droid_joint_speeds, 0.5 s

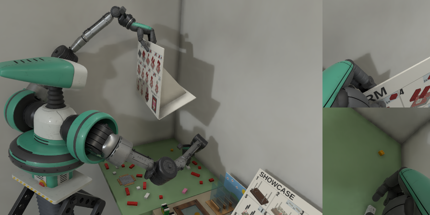R joints 44 42 -26 64 79 -67 -55, 587 -332 41, 2 2 -100, 65 76 3, 11, tips 15 29 124, 15 65 125, 6 43 75, -10 40 66, -21 39 59. L joints 140 -1 -79 40 125 -75 16, 454 -162 674, -10 -39 -92, -69 69 -22, 0, tips 15 -35 124, 21 -48 125, 4 -46 123, -12 -45 121, -28 -49 109. Torso joints 267. Base. Camera -543 -844 878, 79 48 -38, 53 -85 3

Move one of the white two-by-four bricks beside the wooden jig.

[0.03, -0.03, 0.00, -0.10, -0.01, 0.03, -0.02, 0.78, 0.000, -0.017, 0.000, 0.000, 0.015, 0.000, 0.000, 0.000, 0.000, 0.000, 0.000, 0.000, 0.000, 0.000, 0.000, 0.00, 0.00, 0.00, 0.00, 0.00, 0.00, 0.00, 1.00, 0.000, 0.000, 0.000, 0.000, 0.000, 0.000, 0.000, 0.000, 0.000, 0.000, 0.000, 0.000, 0.000, 0.000, 0.000, 0.000, 0.000, 0.000, 0.000]
